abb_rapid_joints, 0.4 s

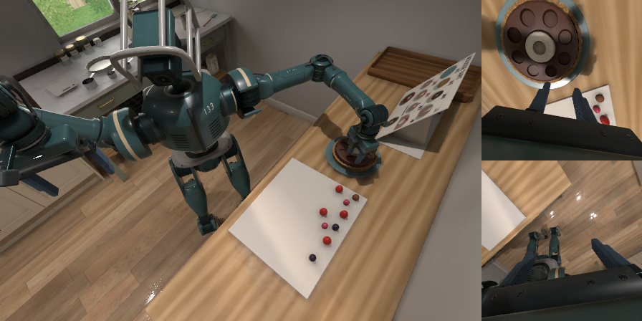R joints -4 136 43 96 -36 110 -143, 311 -277 469, 0 0 -100, 0 -100 0, 110. L joints 102 92 -104 98 -91 88 -94, 360 531 109, 0 1 -100, 99 -17 0, 43. Torso joints 415. Base. Camera 698 -22 833, -58 16 -80, 40 91 -11
T_ROB_R: MoveAbsJ [-4.1,136.4,42.7,96.2,-36.0,109.5,-143.4], vmax, fine, tool0;
T_ROB_R: g_MoveTo 110.0;
T_ROB_L: MoveAbsJ [101.8,91.9,-103.7,97.6,-91.0,88.4,-93.8], vmax, fine, tool0;
T_ROB_L: g_MoveTo 43.3;
Set_torso [414.5];
Set_base [0.0,0.0,0.0];

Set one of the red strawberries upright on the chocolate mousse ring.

T_ROB_R: MoveAbsJ [-4.2,136.2,43.0,96.2,-36.1,109.6,-143.2], vmax, fine, tool0;
T_ROB_L: MoveAbsJ [103.1,79.6,-111.7,99.2,-89.6,80.8,-88.3], vmax, fine, tool0;
Set_base [-0.2,0.1,0.0];
